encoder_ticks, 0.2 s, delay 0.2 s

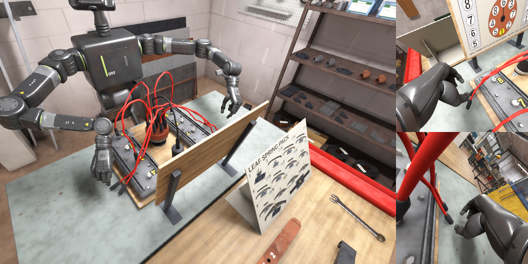R joints 79 51 -98 107 30 -84 92, 519 -302 64, 8 -21 -98, 88 -45 17, 17, tips 15 24 124, 15 69 125, 6 44 74, -10 40 66, -21 39 60. L joints 89 52 -87 71 103 -53 13, 610 294 181, -9 -37 -92, -99 14 4, 16, tips 15 -25 124, 15 -69 126, 6 -44 74, -10 -41 66, -21 -40 59. Torso joints 326. Base. Camera 1071 -338 764, -52 51 -68, 66 75 5
2951,2628,930,3265,2389,1096,3098,17,15,24,124,15,69,125,6,44,74,-10,40,66,-21,39,60,3055,2645,1063,2854,3215,1448,2201,16,15,-25,124,15,-69,126,6,-44,74,-10,-41,66,-21,-40,59,326,0,0,2048

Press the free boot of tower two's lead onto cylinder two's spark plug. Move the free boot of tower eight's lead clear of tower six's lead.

2948,2614,927,3254,2382,1090,3101,17,15,24,124,15,69,125,6,44,74,-10,40,66,-21,39,60,3001,2725,991,2920,3090,1578,2297,16,16,-24,125,15,-69,126,6,-44,73,-10,-40,66,-21,-40,59,324,0,0,2048
